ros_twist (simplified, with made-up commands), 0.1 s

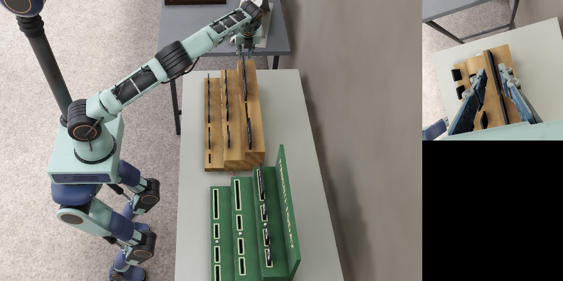R 584 431 224, 0 36 -93, 100 1 0, 27. Base. Camera 447 -860 1310, 0 61 -79, 100 -1 -1

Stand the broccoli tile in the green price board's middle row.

twist: {linear: {x: -0.007, y: 0.008, z: -0.072}, angular: {x: 0.00, y: 0.00, z: 0.00}}
gripper: {position: 0.027}
cmd_vel: {linear: {x: 0.000, y: 0.000}, angular: {z: 0.00}}
